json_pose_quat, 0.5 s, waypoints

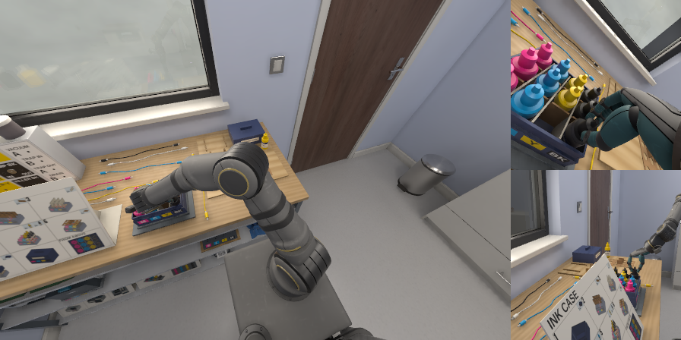R 445 331 123, 7 1 -100, 98 -17 7, 15, tips 12 24 104, 20 51 106, 5 51 105. Base. Camera 12 134 711, 60 -21 -78, -33 -94 0
{"arm": {"position": [0.445, 0.331, 0.123], "rotation": [0.017, 0.763, 0.646, 0.031], "gripper": 0.015, "thumb": [0.012, 0.024, 0.104], "index": [0.020, 0.051, 0.106], "middle": [0.005, 0.051, 0.105]}, "base": [0.000, 0.000, 0.000]}

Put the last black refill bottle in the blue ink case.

{"arm": {"position": [0.445, 0.330, 0.114], "rotation": [0.017, 0.763, 0.646, 0.032], "gripper": 0.000, "thumb": [0.015, 0.038, 0.100], "index": [0.019, 0.043, 0.103], "middle": [0.005, 0.047, 0.103]}}
